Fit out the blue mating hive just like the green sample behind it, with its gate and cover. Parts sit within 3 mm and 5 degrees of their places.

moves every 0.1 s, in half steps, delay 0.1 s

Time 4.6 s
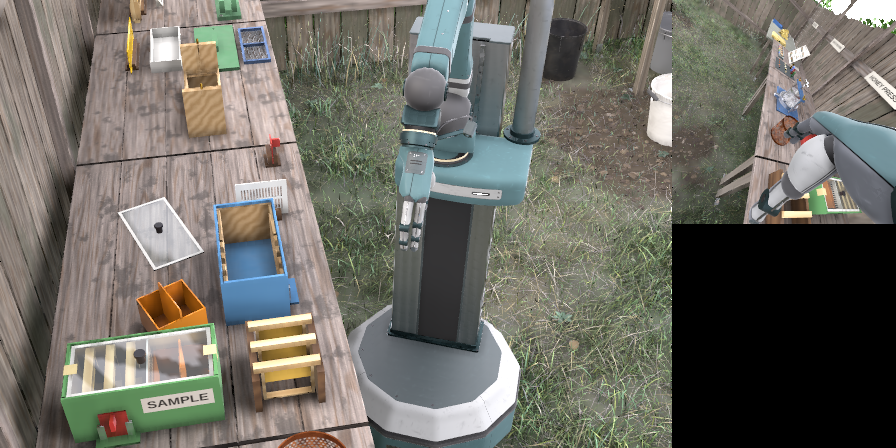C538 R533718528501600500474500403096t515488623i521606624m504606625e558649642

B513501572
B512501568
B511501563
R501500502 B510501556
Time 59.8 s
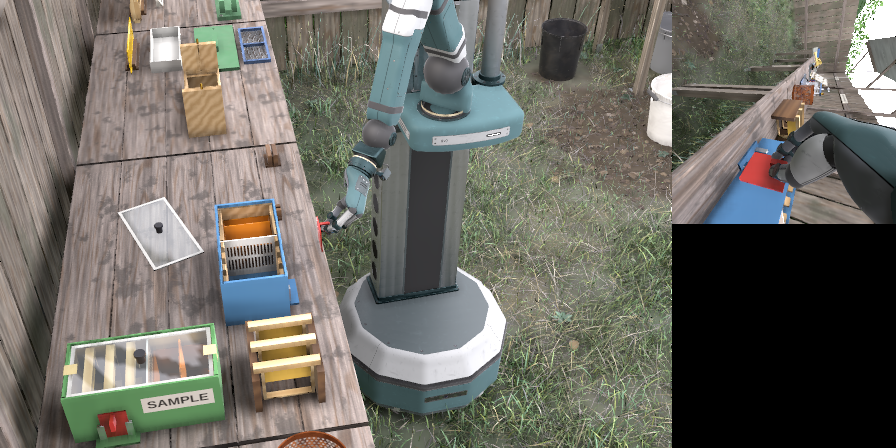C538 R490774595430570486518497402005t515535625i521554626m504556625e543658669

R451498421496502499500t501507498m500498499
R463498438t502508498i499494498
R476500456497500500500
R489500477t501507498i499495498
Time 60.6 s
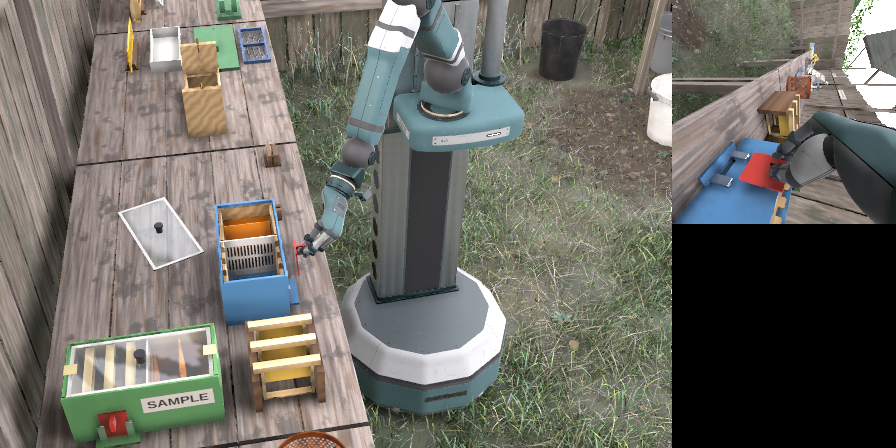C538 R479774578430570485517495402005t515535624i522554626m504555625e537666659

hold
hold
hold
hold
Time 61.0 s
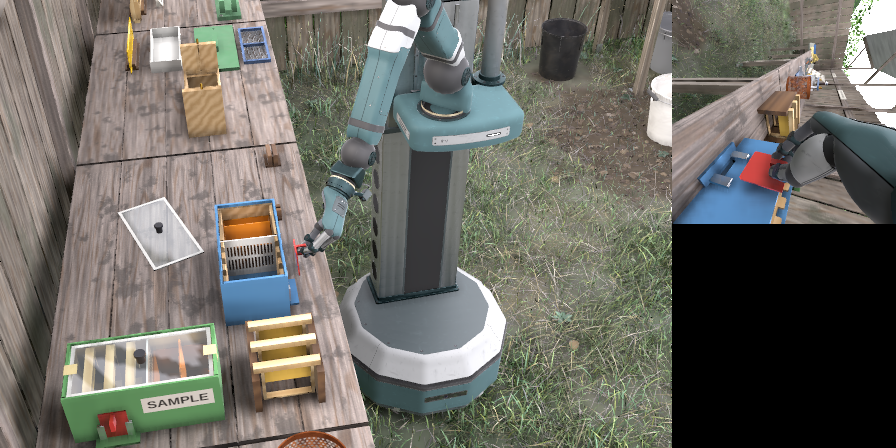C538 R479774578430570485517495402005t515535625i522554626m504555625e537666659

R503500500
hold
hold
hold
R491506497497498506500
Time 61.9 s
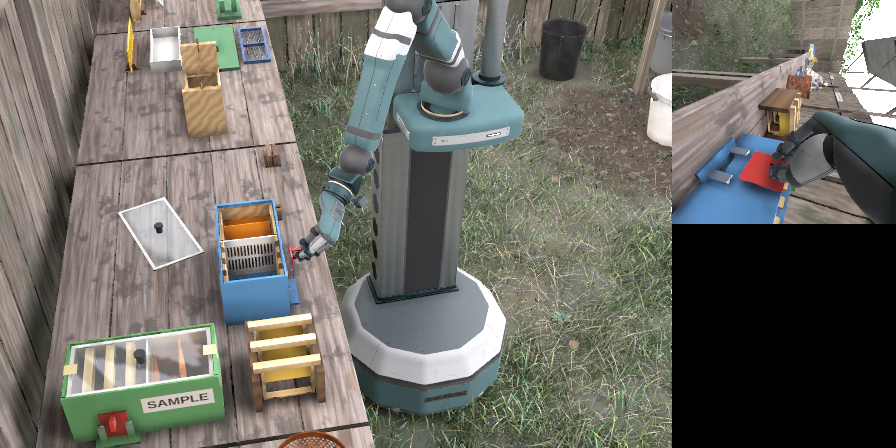C538 R476776577426565482519494402005t515535625i522554626m504555625e535668657

hold
hold
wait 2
R493506499499500501500
R486512497499502501500
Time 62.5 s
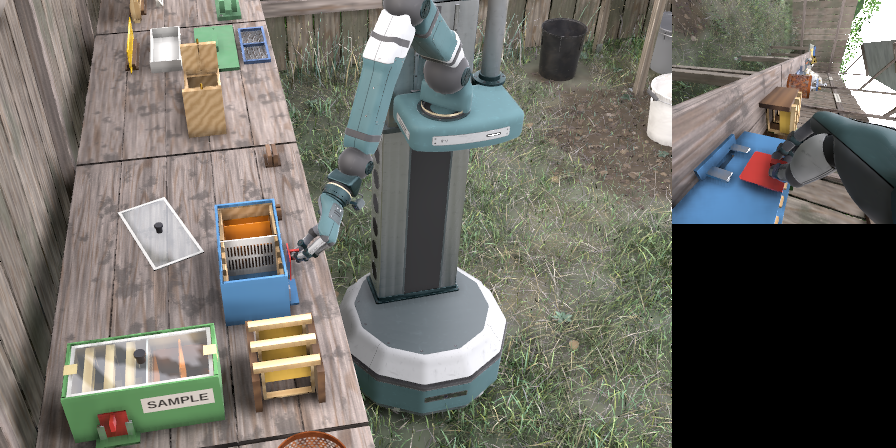C538 R475777577425563482519494402005t515535625i522554626m504555625e534669656

R489516497
R496518499
R500522500
R500524500500500497500
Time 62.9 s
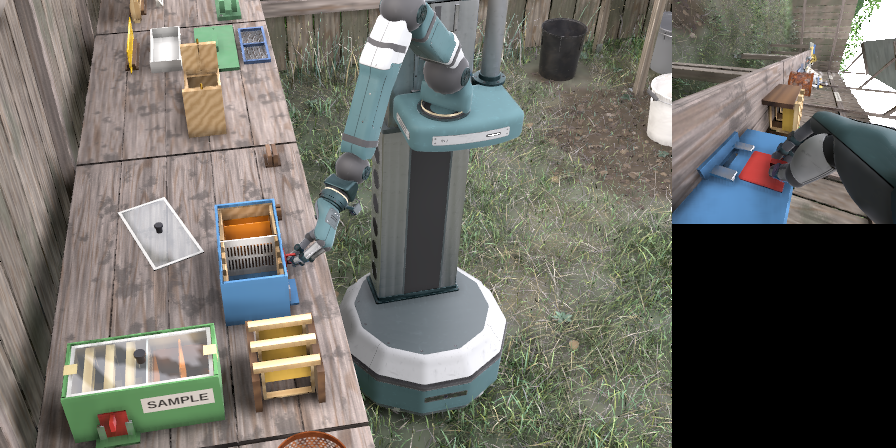C538 R473780577424563482518494402005t515535625i522554626m504555625e532672654

R499526499501502496500
R499530499501502496500
R499530499501502496500
R499528499
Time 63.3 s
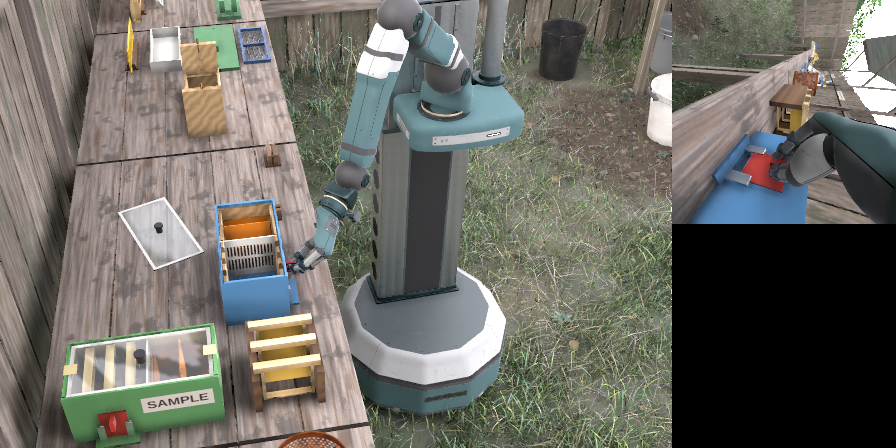C538 R473786577425564483517494402005t515535625i522554626m504555625e530675652

R499516499
Rt502507498
Rt502508498
Ri499494498
hold
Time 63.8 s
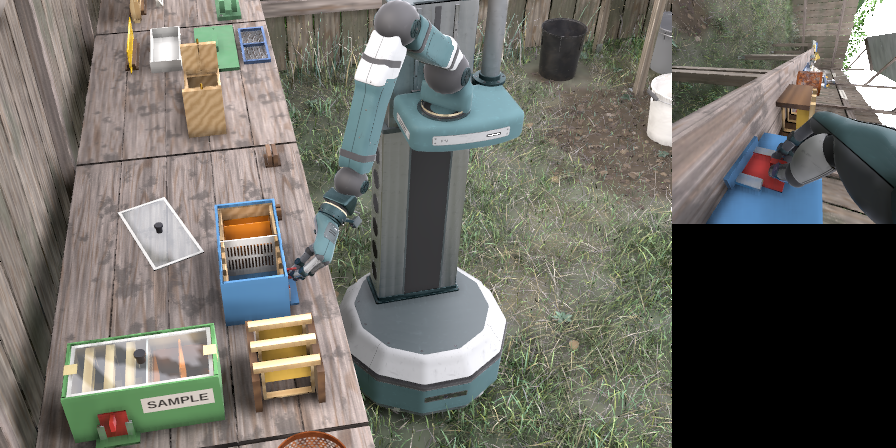C538 R473790577426565484517494402004t515535625i522554626m504555625e529677650

hold
Rt501504499i500497499m500499500
Rt500500499i501500500m500499500
Rt500498500i500502500m500502500
Rt500496500i500504500m500505500
Rt500492500i499510499m500510500
R500500500t500494500i500510500m500511501
Rt500498500i500506500m500510501
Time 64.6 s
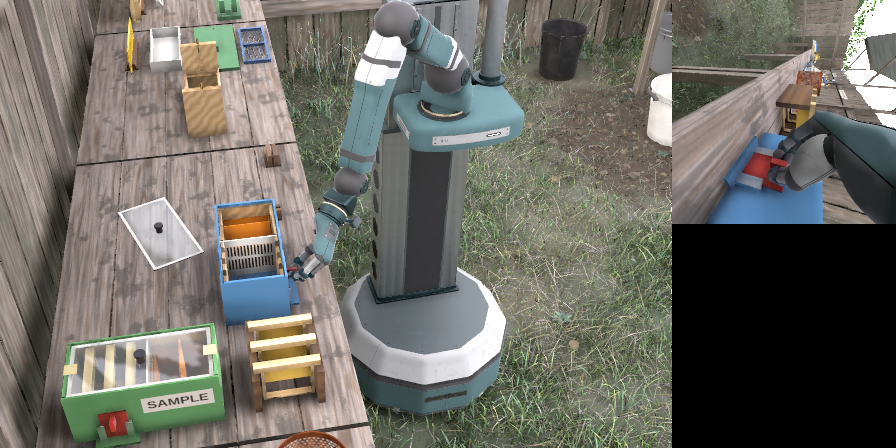C538 R473790577426565484517494402017t515529625i522560625m504561624e529678650

Rt500501500i500502500m500507501
R508492500m500505501
R524480504500496500500m500503501
R531458505t500501500m500498501
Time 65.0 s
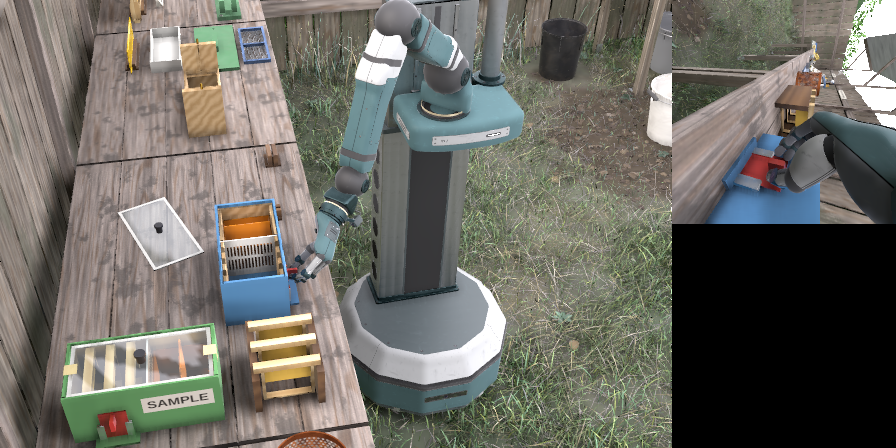C538 R474788577426566483517494402024t515528625i522564626m504569625e530677650

R521430504500498500500m500495500
R511416503t500488500i500513500m500508500
R504414501501500499500t500480500i500520500m500515500
R500428500m500516500
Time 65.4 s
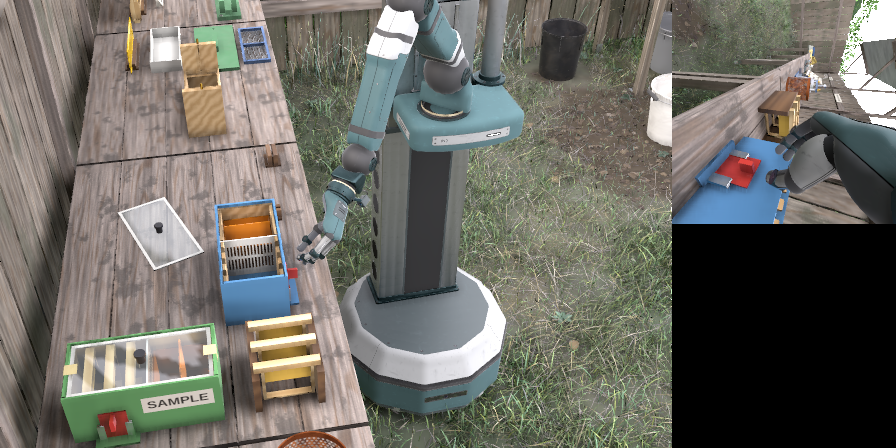C538 R479773578427566482519494402034t515523625i522571626m504572626e536668657

R500446500m500509499
R500468500
R497488500
R497498500
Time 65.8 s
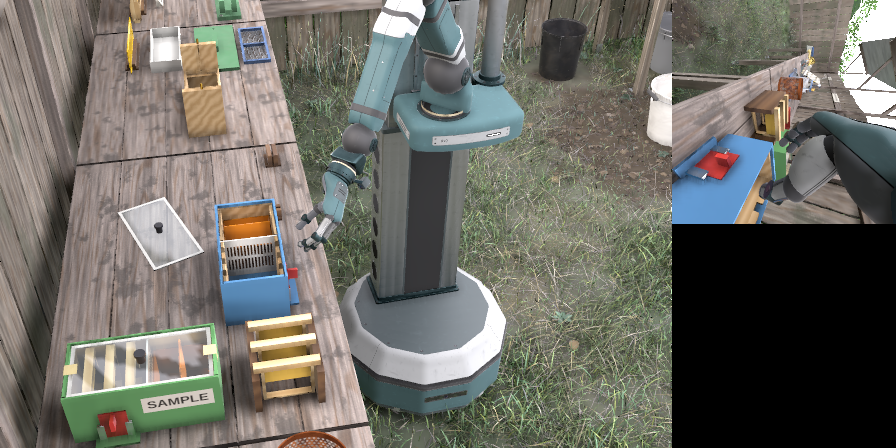C538 R479763578427566482519494402060t515509625i522584626m504584625e540662664

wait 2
Ri499501500m500499500
R500500500t500495500i498507501m500489497
Rt500488500i496513500m501468479
Rt500482499i495515499m502463461
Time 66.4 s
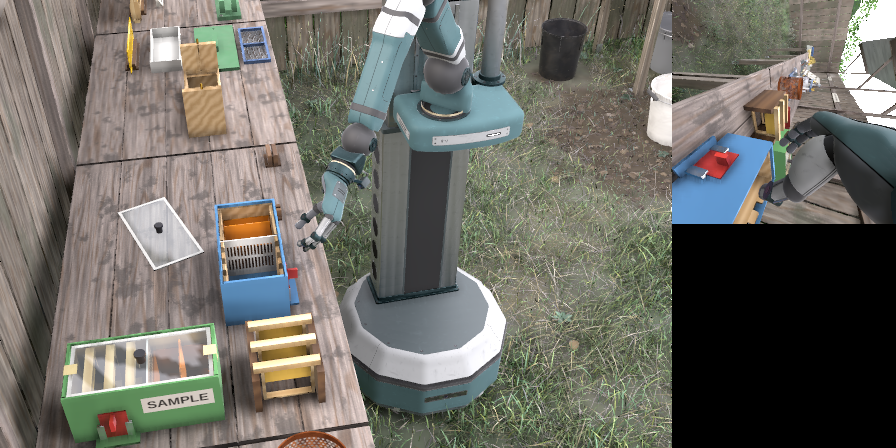C538 R478763578427566482519494402061t515508625i521587626m504581624e540662665

Rt500484498i496514497m501475457
Rm501491472
Ri499504499m501499489
Rm500500496
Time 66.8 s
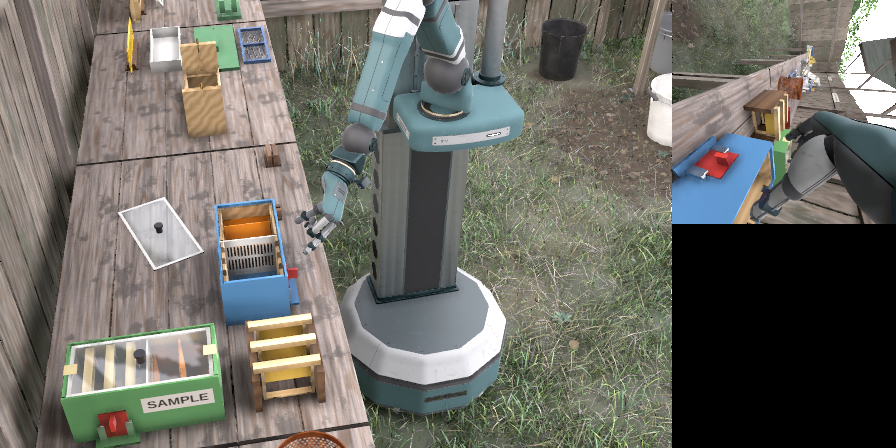C538 R478763578427566482519494402070t515489623i516604624m506544578e540662665

hold
hold
R500500475499498499500t500508501i500496501
R500502446497498497500t500516502i500489502
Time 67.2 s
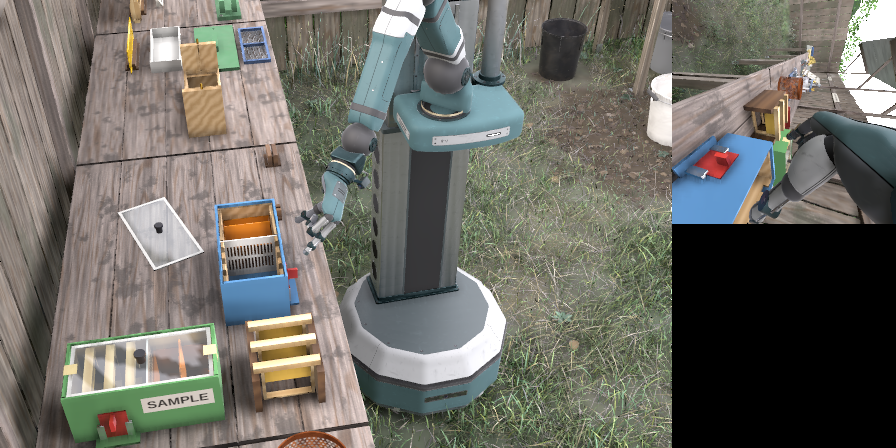C538 R478763578427566482519494402072t515488623i515606624m506544575e540662665

R499504418496496496500t500515501i500487501
R501504400493496496500t500512500i500487500
R501504385491496494500t500510500i500489500
R502504378491496492500t500513500i500488500
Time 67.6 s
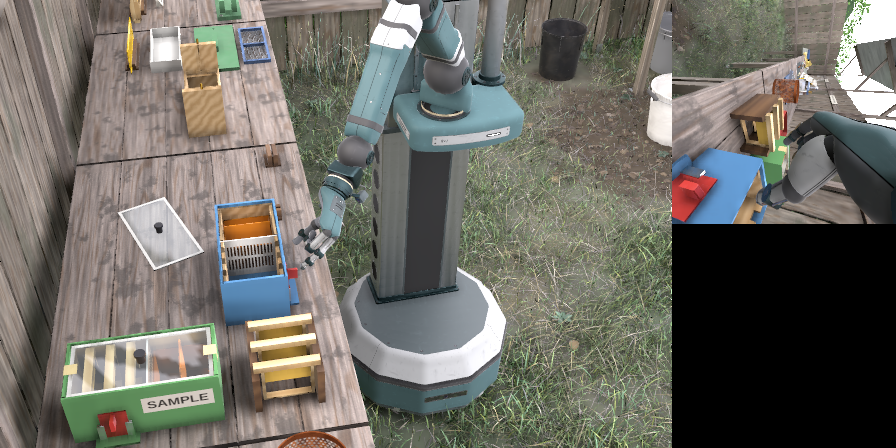C538 R478764561429567478521491403048t515505625i515591625m506544574e538668656

R502506387493496493500t500513500i500488500
R505504401493496496500t500510500i500488500
R504502425493498496500t500508500i500490500
R504500448t500501499i500496499m500500499
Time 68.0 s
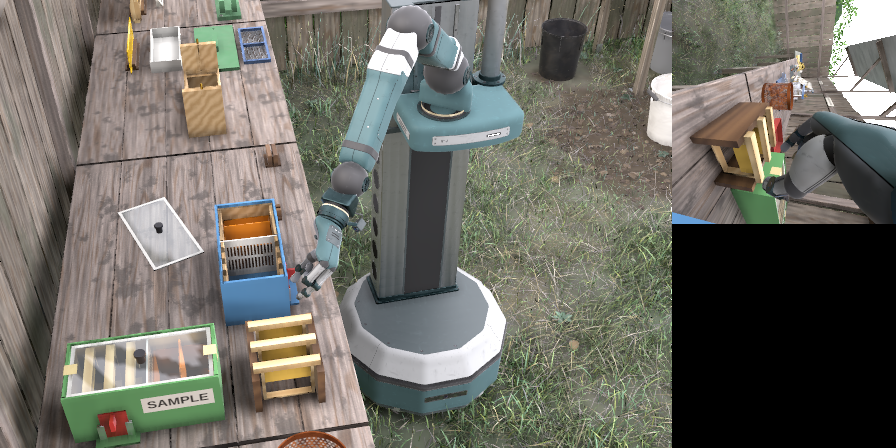C538 R478765538433570473523485404026t515519625i515576625m506544574e536680644

R504500473t500502500i500496500m501500500
Rt500501500i500497500
Rt500506499i500494499m500500498
R501500499500500500500t500502500i500498500m499500500
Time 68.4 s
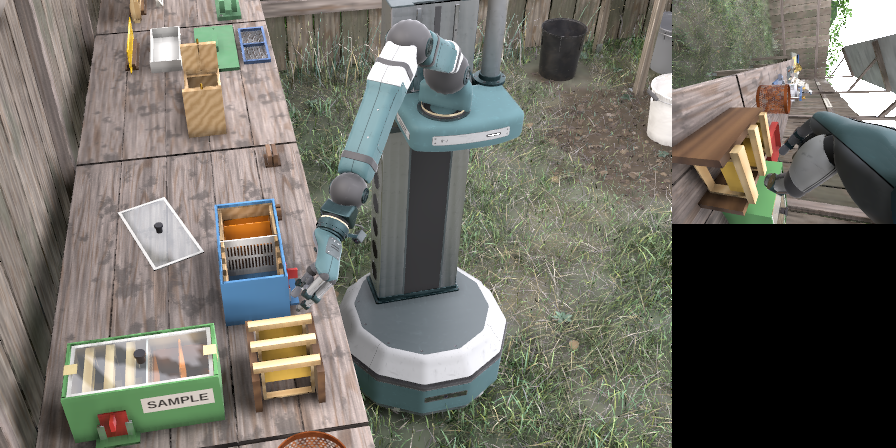C538 R478766531435570472523483404020t515522624i516570625m507544574e535684640

R501500499t500505499i500496499m500500499
Rt500499501i499502501m500500501 B501500500
Rt500499500m500500501 B509500499
B524500496
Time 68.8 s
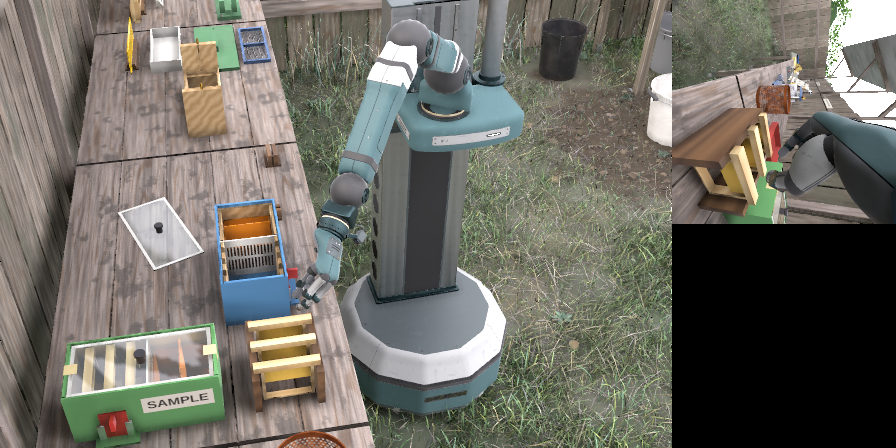C538 R478766530435570471523483404014t515526624i515567625m506544573e535684640

Rt500499500i500501500 B539500492
B549500490
B551499490
R499498501 B546500490
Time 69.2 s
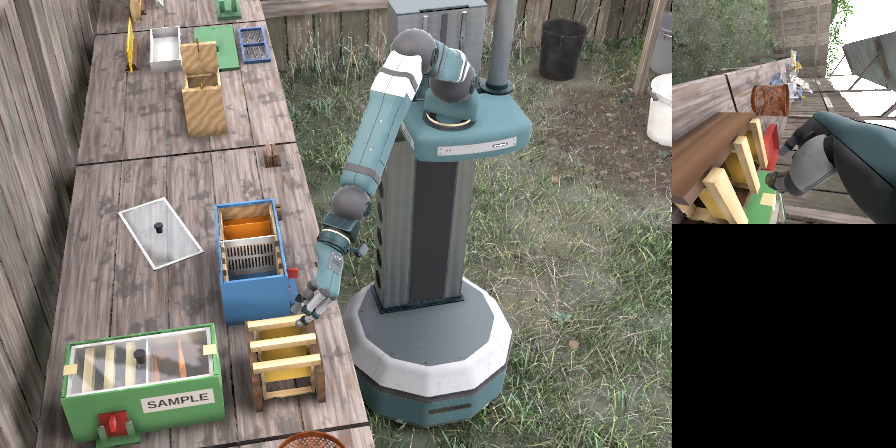C538 R478766517434570473522483404017t515524624i515569626m506544574e537684626

B536500494
B521500496
hold
hold
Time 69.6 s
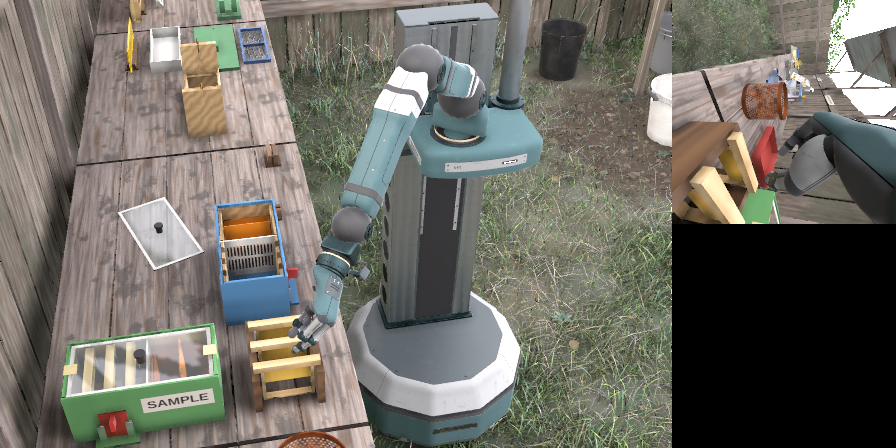C538 R477766503433570474519483403017t515524624i515569626m506544574e539684611

hold
hold
hold
hold
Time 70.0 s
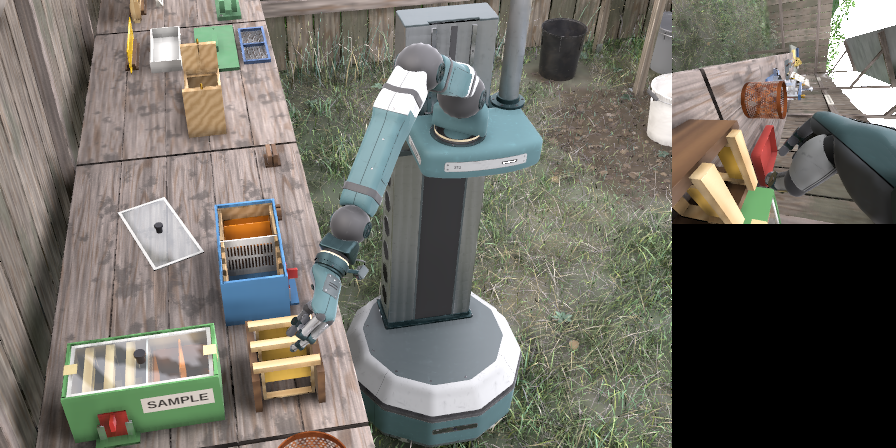C538 R477765504433570474519483403017t515524624i515569626m506544574e538684612

hold
hold
hold
hold
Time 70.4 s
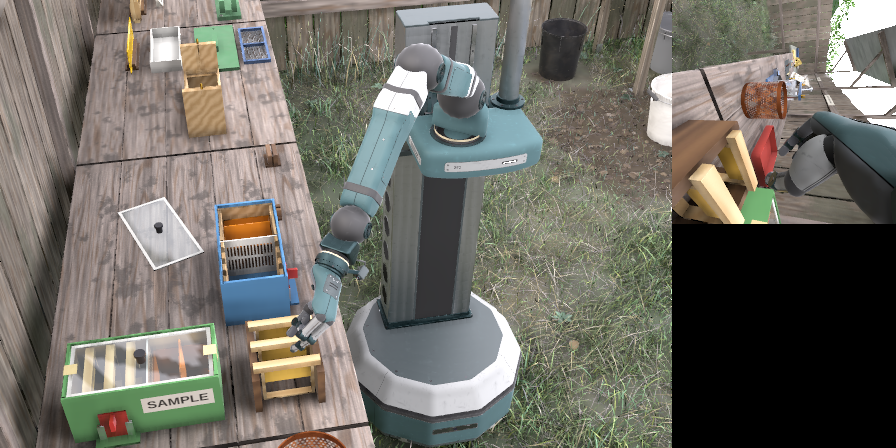C538 R477765504434570474519483403017t515524624i515569626m506544574e538684612

hold
hold
hold
R499500501
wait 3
R490518496
R483536492500502503500
R480550492
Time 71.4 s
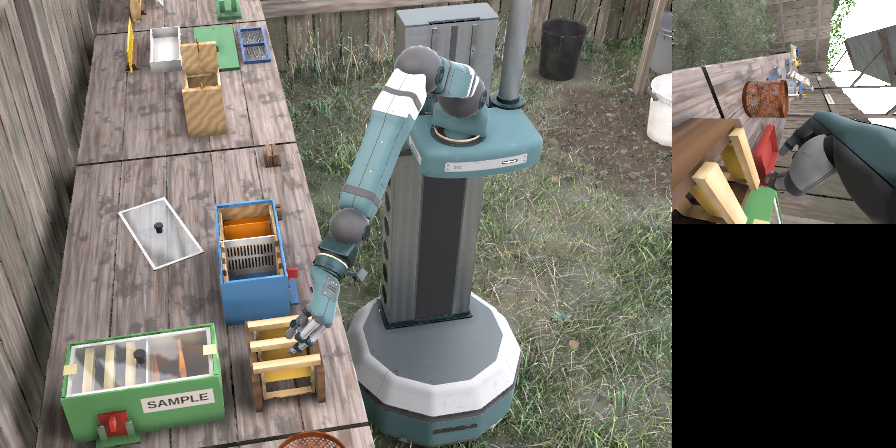C538 R476768504433570475519483403017t515524624i515569626m506544574e538685611

R483550492t500501500i500499500
R490542496t501505499i501495499m500500499
R499532499t500501500i500499500m500500501
R500516500t500504499i500496499m500500499
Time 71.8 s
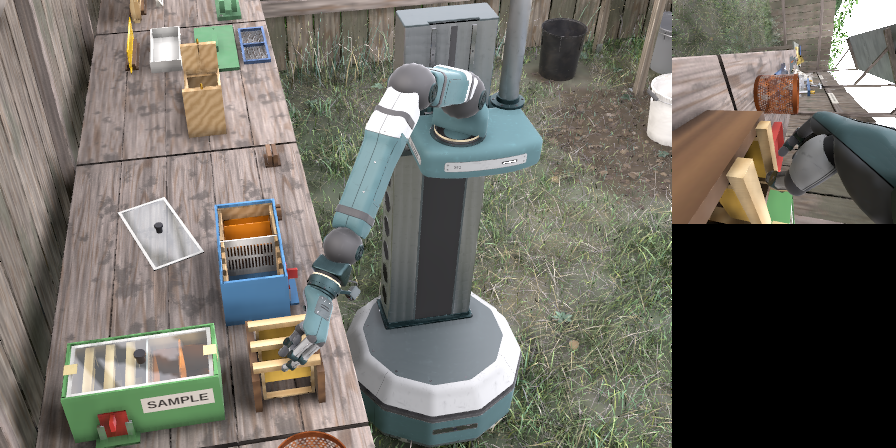C538 R473778502432569475518483403014t515527624i516567625m506544574e535693607

R500504500t500505499i500495499m500500497
Rt500499500i500501500m500500501
Rt500497501m500500502
Rt500501501i500498501m500500502
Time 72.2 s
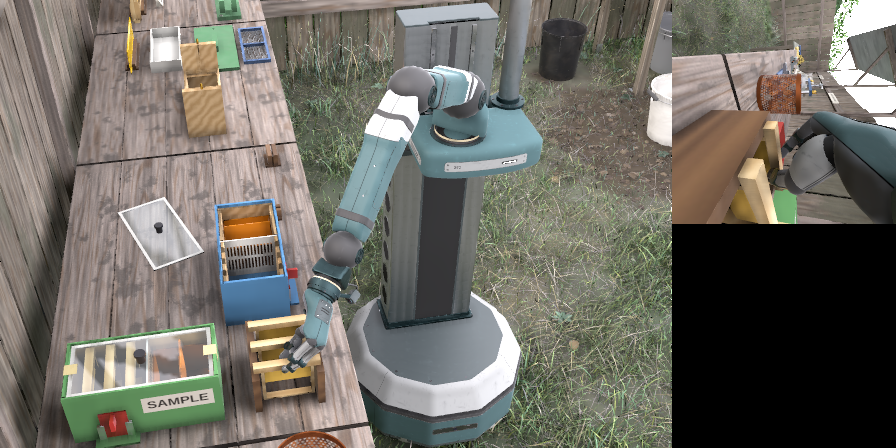C538 R473779502432569475519483403011t515529624i516565625m506543573e535694607

Ri500497500
Rt500505500i500495500
Rt500505500i500495500
Rt500504500
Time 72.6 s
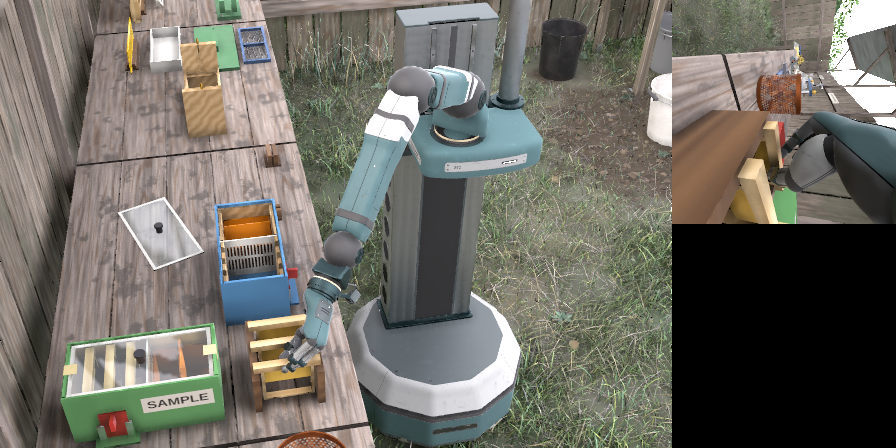C538 R473779502432569475519483403007t515531624i516563625m506543574e535694607

Rt500504500i500495500
Rt500504498i500495498m500500499
Rt501510496i502489496m500500497
Rt502515494i503485494
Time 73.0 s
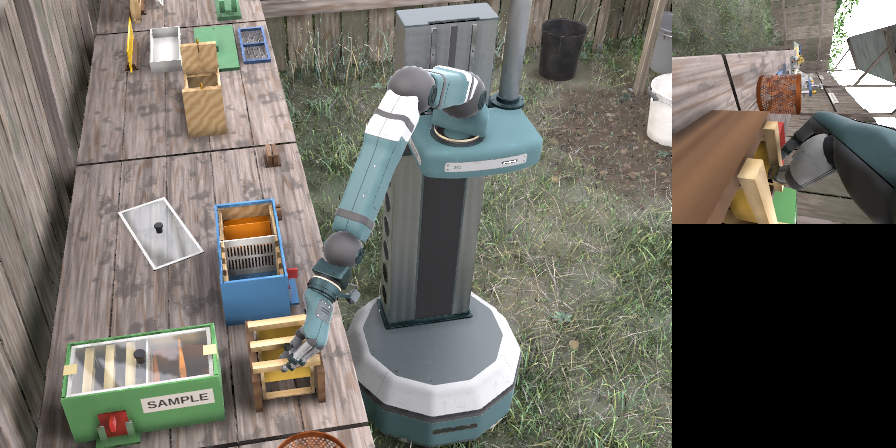C538 R473779502432569475519483403004t515533624i516560625m506544574e535694607

Rm500500497
Rm500500497
Rm500500497
Rm500500497
R500496500
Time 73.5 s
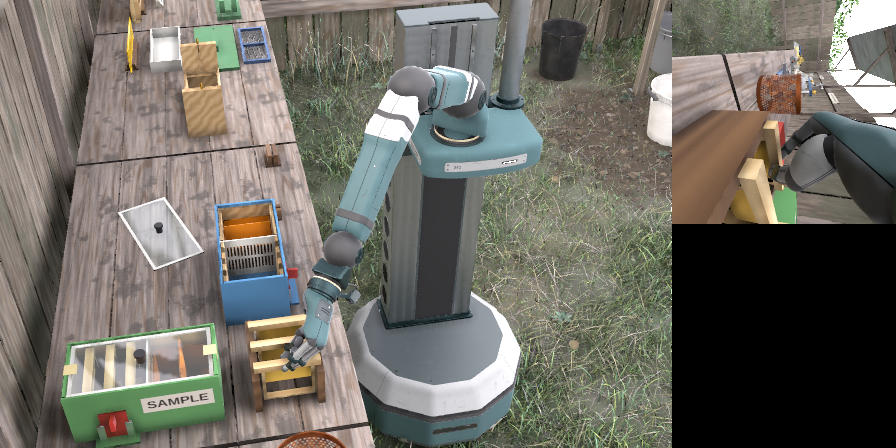C538 R473779502432569475519483403003t516534623i517559625m506544569e535694607

R500482500t501514496m500500497
R500464500
R501442501m500500497
R501426501
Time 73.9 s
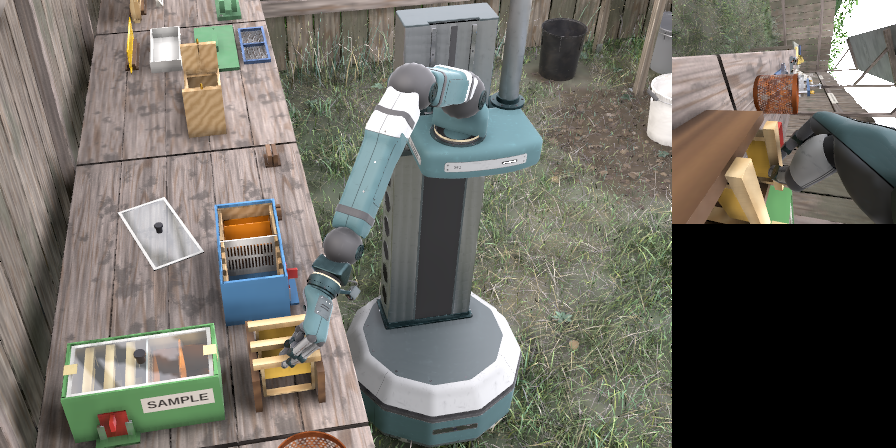C538 R473775502432569475519483403003t515533624i517559625m506544566e535692608

R497408497
R491402492m500501498
R478416480
R467440468500502500500
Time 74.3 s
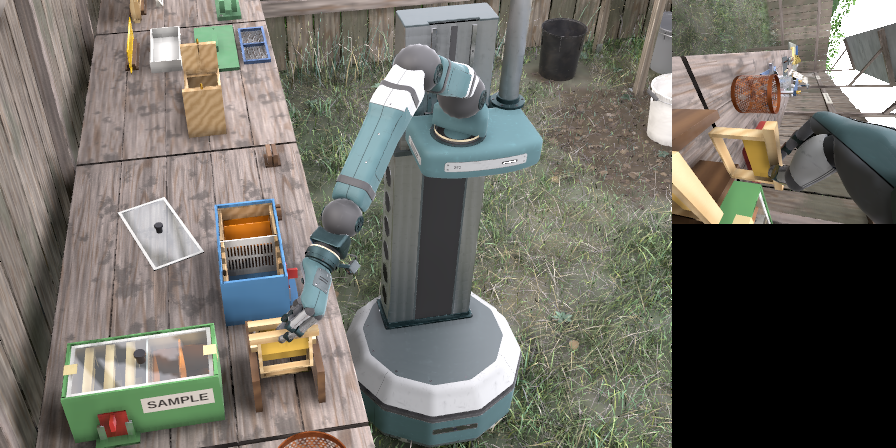C538 R472757502432569475519483403003t515533624i517559625m506544564e537684612

R467464468
R476478476
R487488488
hold
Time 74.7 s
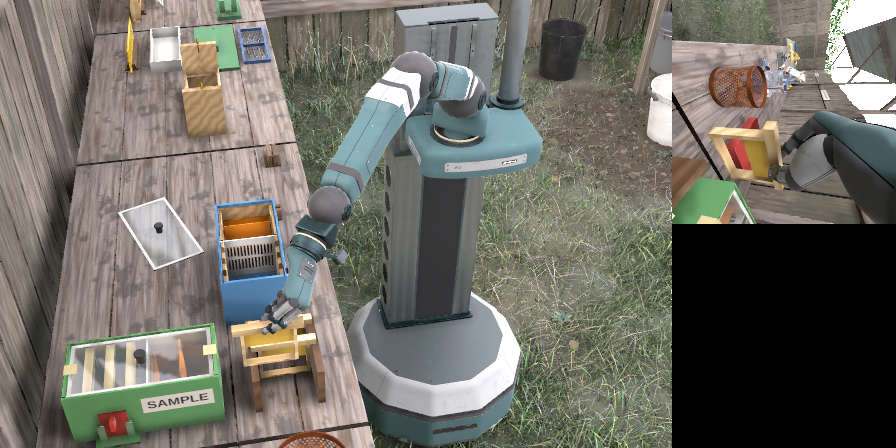C538 R466747495432569476517483403004t515533624i517559625m506545563e535688610

hold
hold
R500498500500500500500 B499500500
B493500500
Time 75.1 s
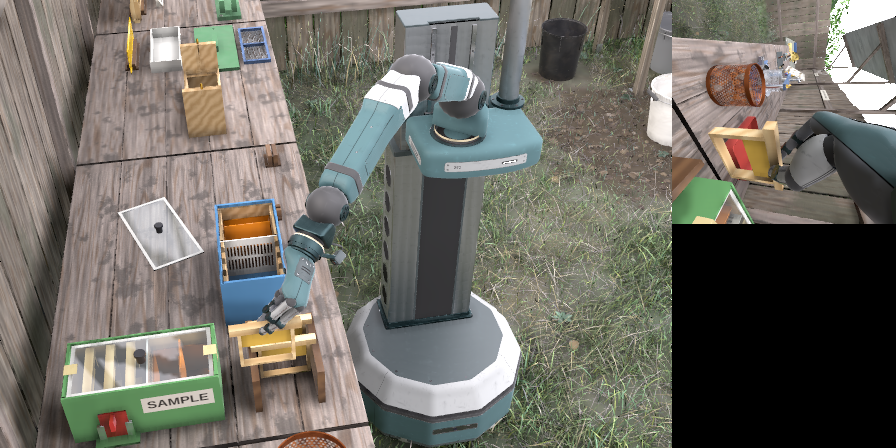C538 R465747495432569476517483403004t515533624i517559625m507545563e535689610

B483500500
B470500499
R500496506 B458500499
B449500499
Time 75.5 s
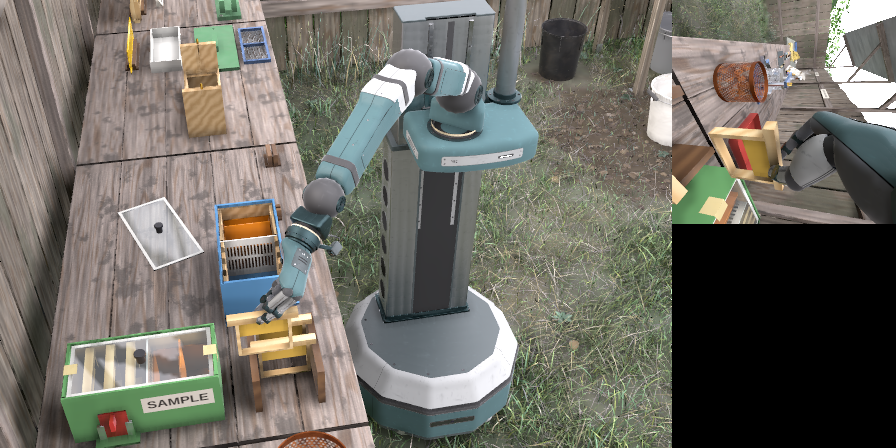C538 R463747504432569476517483403004t515533624i517559625m506545563e533689617

Rt502515495 B442500500
B438500499
B436500499
B438500499
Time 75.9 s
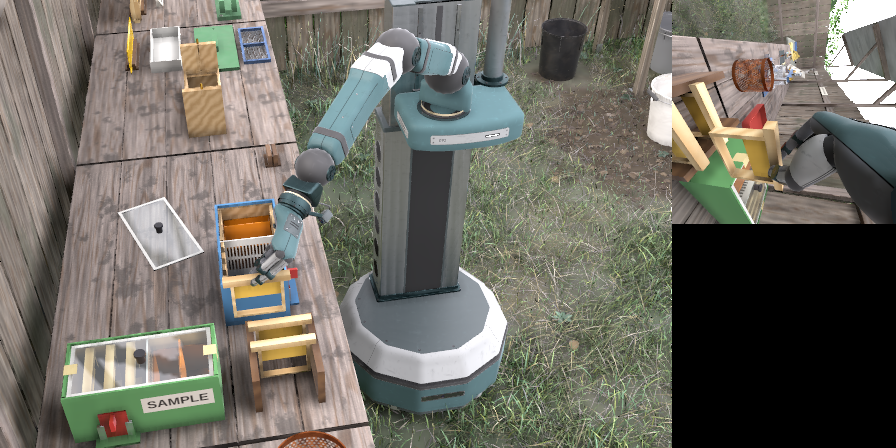C538 R458747530432569476517483403004t516533624i517559625m506545563e529689641

B442500499
B448500499
B456500499
B467500499
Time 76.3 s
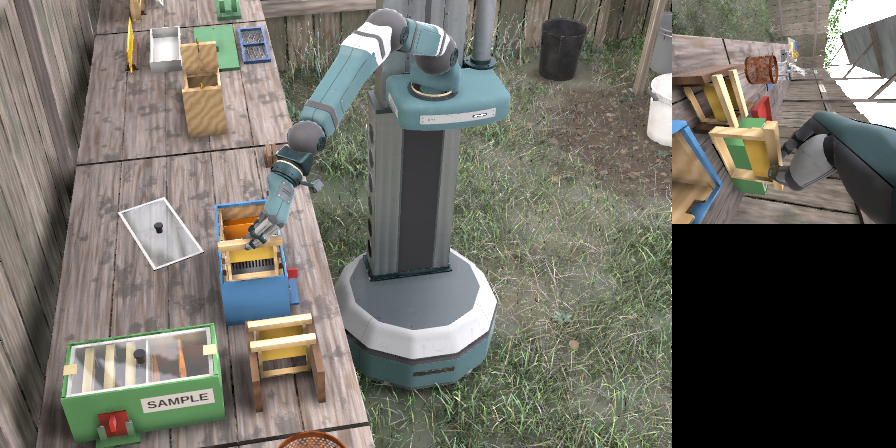C538 R453747554432569476517483403004t516533624i517559625m506545563e524689666

B479500499
hold
hold
hold
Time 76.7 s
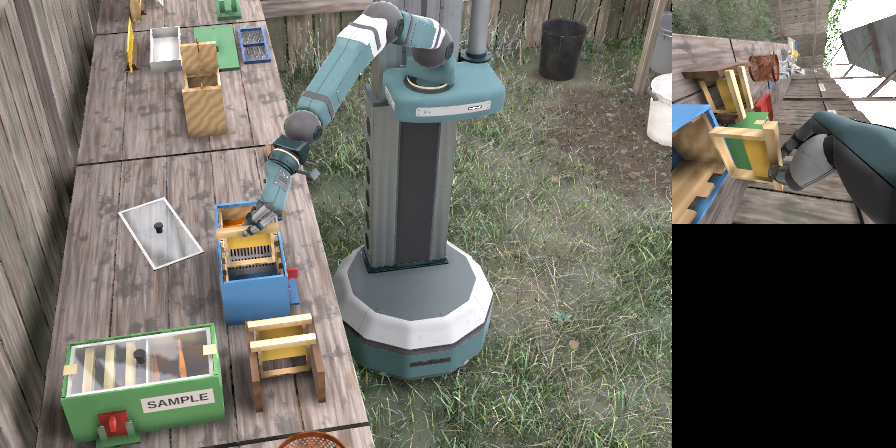C538 R451747562432569476516483403004t516533624i517559625m507545563e522689676

hold
hold
hold
hold
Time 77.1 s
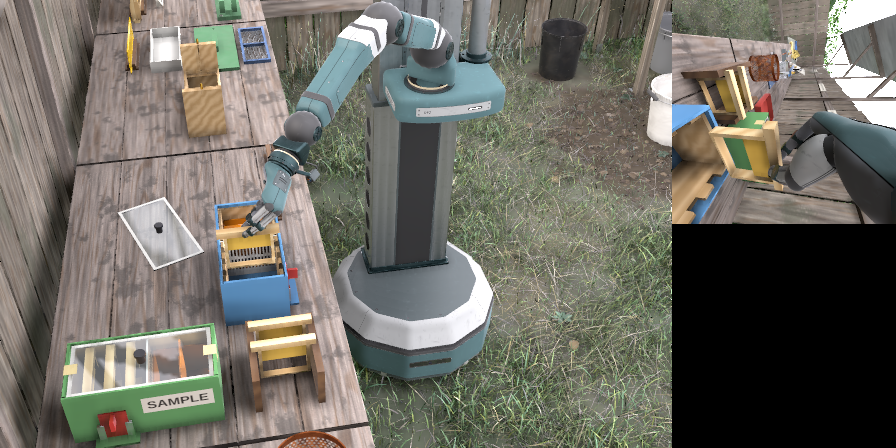C538 R451747562432569477516483403004t516533624i517559625m506545563e522689676

R499524510503500500500
R498550520504500501500
R498574514
R498588506
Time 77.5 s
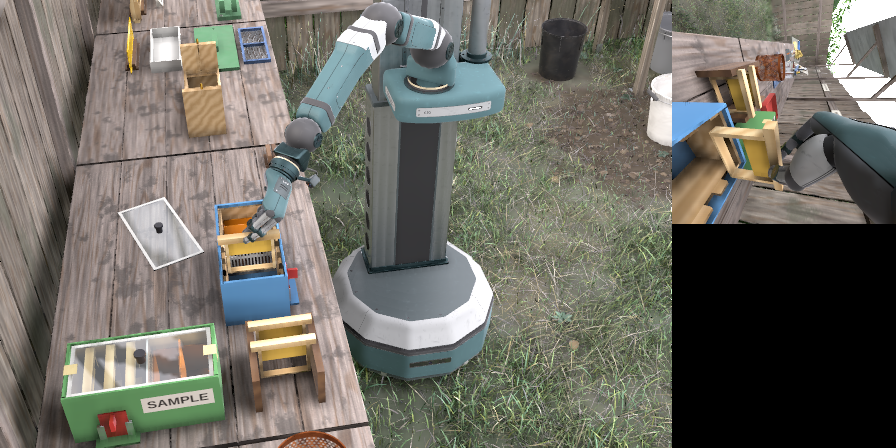C538 R451754564431569478517485403004t516533624i517559625m507545563e522689676

R497580500
R499556499
R500526500
hold
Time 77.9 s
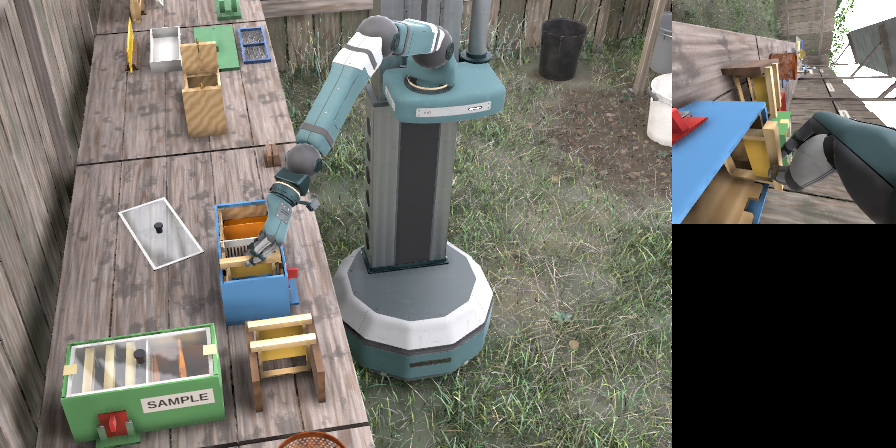C538 R451768564431569478516485402004t516533624i517559625m507545563e520696673

hold
hold
R500500500
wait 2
R501506501
R503512500
R503516500
R503514500
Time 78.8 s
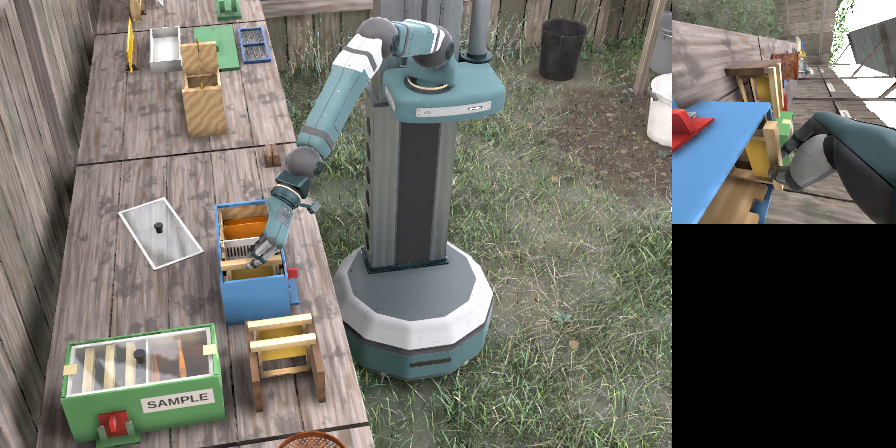C538 R451770564431569478516485402004t516533624i517559625m506545563e520697672

R501516499
R500516500
R500518500
R500518500497500500500t502511497i501490497
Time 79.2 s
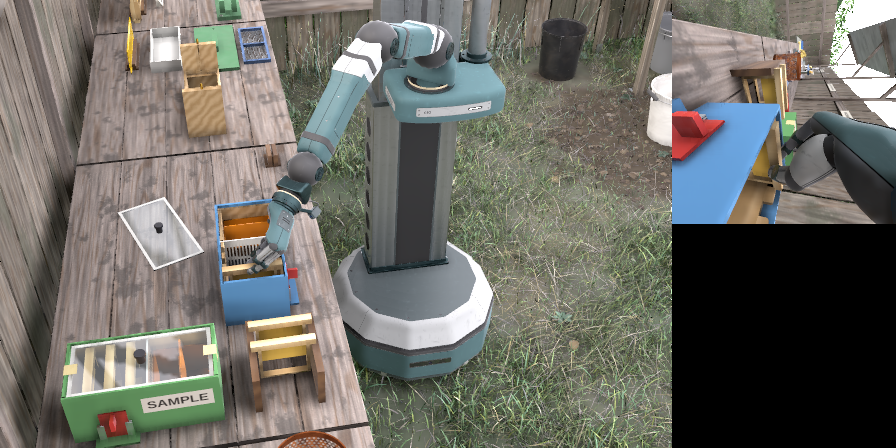C538 R451774564431569478517485402004t516533624i517559625m506545563e519699671

R500512500t501504499i500497499
R500506500t500499500i500501500
Rt500498500i500502500
hold
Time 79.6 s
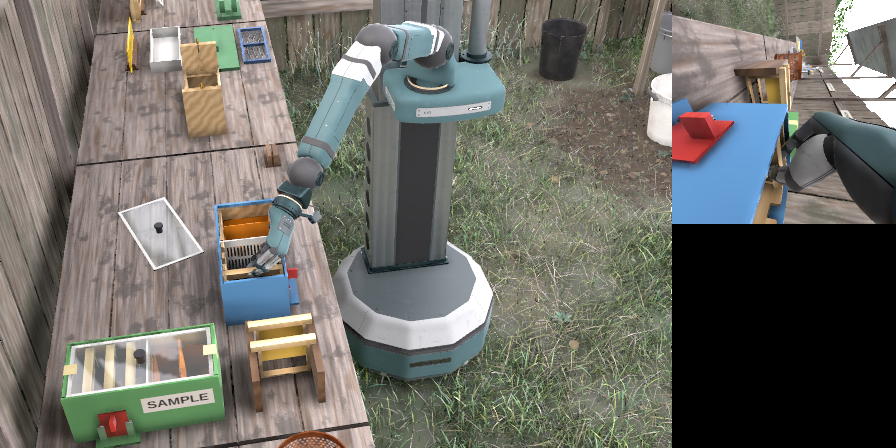C538 R451776564431569477516484403005t516532624i516560625m507545563e519700671

hold
hold
R499498501
R499498504
hold
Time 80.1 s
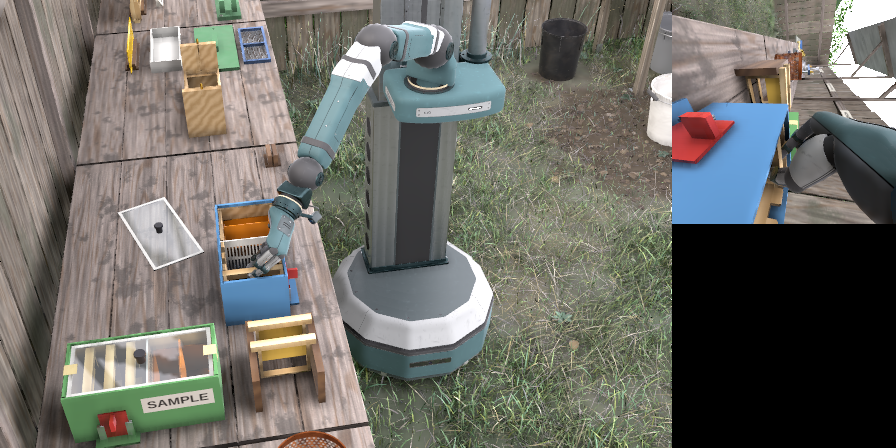C538 R451777564431569477516484403007t516531624i516562625m507545563e519700671

hold
R499500501500500500500
hold
R500500500i500498500
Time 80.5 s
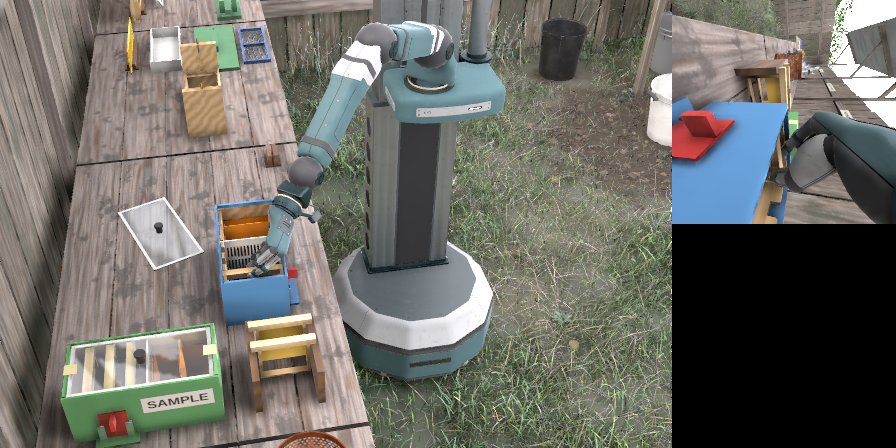C538 R451776565431569477516484403008t516531624i516562625m507545563e519699671

R500492500i500498499
R500474500
R505458507
R513452522503500500500m500500501
